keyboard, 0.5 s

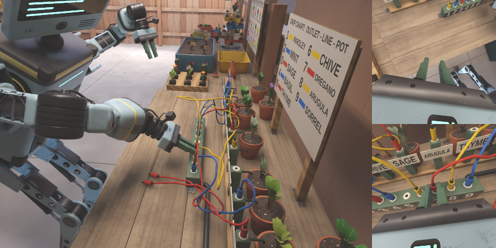R 34 500 684, 87 49 -9, -10 -1 -99, 14. L -156 304 1174, 36 89 -29, -64 1 -77, 27. Base. Camera 1370, 1 50 86, 100 -2 0

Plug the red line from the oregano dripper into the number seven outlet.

R> d1 f6 x13
